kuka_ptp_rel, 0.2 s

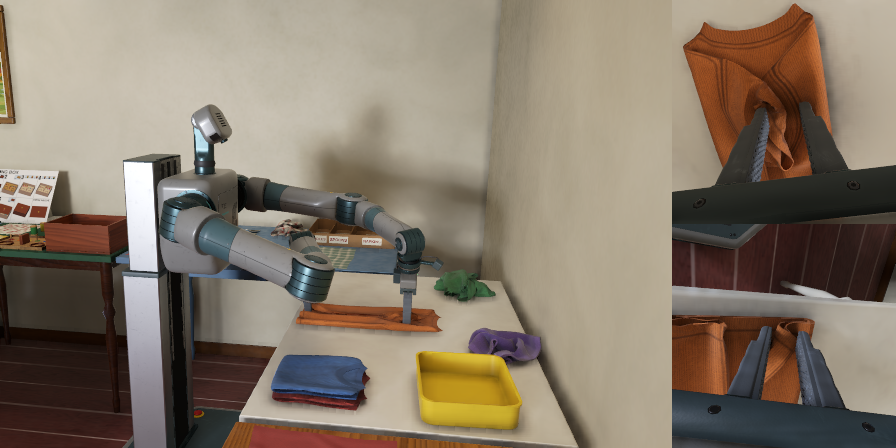R joints 77 27 -95 136 -115 66 -69, 380 37 809, 0 44 -90, 0 90 44, 28. L joints 86 -4 -94 56 81 -97 60, 698 -29 818, 0 25 -97, 0 -97 -25, 36. Torso joints 620. Base. Camera 688 -1675 1472, -13 97 -22, 99 13 2

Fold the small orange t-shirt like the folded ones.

R: PTP_REL {A1 3.02, A2 -4.93, A3 -1.07, A4 -2.63, A5 5.24, A6 5.82, A7 1.79}
L: PTP_REL {A1 -0.94, A2 3.04, A3 2.84, A4 3.35, A5 1.10, A6 3.30, A7 0.18}
